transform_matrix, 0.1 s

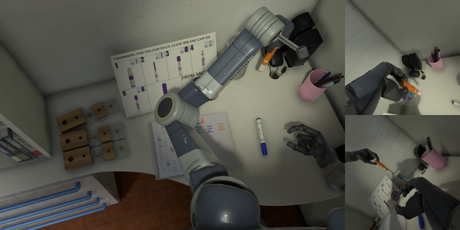R 412 -7 145, 0 100 2, 100 0 -4, 31, tips 15 24 125, 24 70 126, 7 70 126, -10 40 66, -22 39 59. L 604 129 326, 5 -2 -100, -89 46 -6, 11, tips 14 -33 124, 25 -59 126, 6 -59 125, -10 -43 56, -22 -41 51. Base. Camera -11 294 1132, 38 8 -92, 24 -97 1
right matrix: 0.035 0.999 0.002 0.412 -0.015 -0.001 1.000 -0.007 0.999 -0.035 0.015 0.145; gripper: 0.031; thumb: 0.015 0.024 0.125; index: 0.024 0.070 0.126; middle: 0.007 0.070 0.126; ring: -0.010 0.040 0.066; little: -0.022 0.039 0.059
left matrix: -0.456 -0.888 0.054 0.604 -0.890 0.456 -0.015 0.129 -0.011 -0.055 -0.998 0.326; gripper: 0.011; thumb: 0.014 -0.033 0.124; index: 0.025 -0.059 0.126; middle: 0.006 -0.059 0.125; ring: -0.010 -0.043 0.056; little: -0.022 -0.041 0.051
base: 0.000 0.000 0.000

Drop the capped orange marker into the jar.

right matrix: 0.033 0.999 0.001 0.412 -0.016 -0.001 1.000 -0.008 0.999 -0.033 0.016 0.145; index: 0.024 0.071 0.126; little: -0.021 0.039 0.059
left matrix: -0.352 -0.934 0.062 0.646 -0.936 0.353 -0.005 0.158 -0.017 -0.060 -0.998 0.326; gripper: 0.000; thumb: 0.016 -0.043 0.121; index: 0.023 -0.051 0.123; middle: 0.006 -0.058 0.125
